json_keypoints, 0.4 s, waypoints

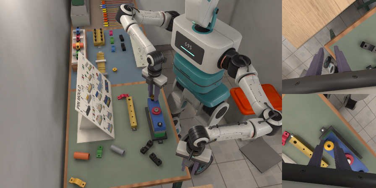R 360 7 125, -1 0 -100, -19 98 0, 28. L 471 414 89, 0 0 -100, 57 -82 0, 31. Base. Camera 933 717 1110, -39 -56 -73, -82 57 0
{"right": {"points": [360.5, 6.9, 244.6, 364.5, -16.7, 124.5, 355.3, 30.7, 124.6]}, "left": {"points": [471.3, 414.2, 208.6, 486.2, 392.9, 88.7, 456.8, 435.0, 88.6]}, "base": [0.0, 0.0, 0.000]}

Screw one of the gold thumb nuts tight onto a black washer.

{"right": {"points": [361.8, 7.5, 243.5, 355.6, -0.7, 123.5, 368.5, 14.9, 123.5]}, "left": {"points": [471.7, 414.4, 208.4, 486.4, 392.9, 88.5, 457.0, 435.1, 88.4]}, "base": [0.1, -0.1, 0.000]}
